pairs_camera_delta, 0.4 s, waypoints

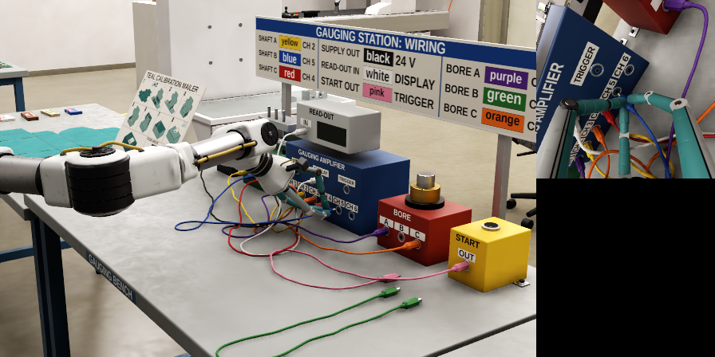R 124 68 1699, 66 47 58, -52 85 -9, 5, tips 0 -5 196, 10 4 198, -11 4 198. Base. Camera 1447, -1 -96 -28

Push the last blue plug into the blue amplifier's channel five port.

position x=+12 y=+0 z=+9 rotation rx=+0.0 ry=+0.1 rz=-0.1 grip=+6 thumb thumb_x=+0 thumb_y=+11 thumb_z=-4 index index_x=-24 index_y=-12 index_z=-11 middle middle_x=+23 middle_y=-11 middle_z=-10 | base forward=+0 left=+0 turn_left=+0.0
